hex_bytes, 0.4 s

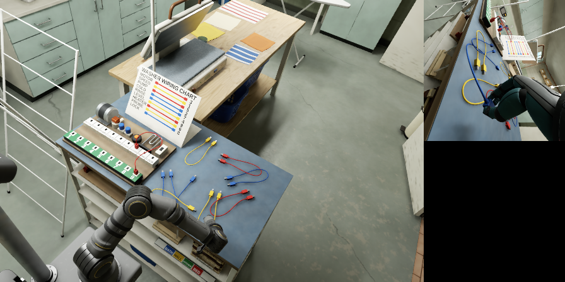R 142 1185 597, 29 93 24, -37 -12 92, 12, tips 13 25 104, 17 50 106, 4 51 104. Base. Camera 2156, 9 73 68, 99 -12 0

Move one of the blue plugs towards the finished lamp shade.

8A07609778417FC82BFE27FA7C081A7FF82781A7FE81380A800800800
